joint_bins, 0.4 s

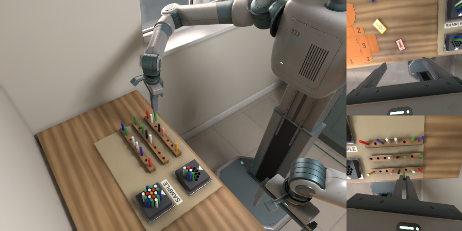R joints 56 64 -70 110 73 -85 56, 524 -401 189, 0 0 -100, -21 -98 0, 11. L joints 76 55 -83 117 -99 90 -119, 529 293 272, 0 0 -100, 0 -100 0, 128. Torso joints 945. Base. Camera 944 355 1049, -39 -56 -73, -82 58 -1

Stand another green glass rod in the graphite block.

140 94 122 136 125 110 167 0 128 128 128 128 128 128 128 255 129 128 128 128
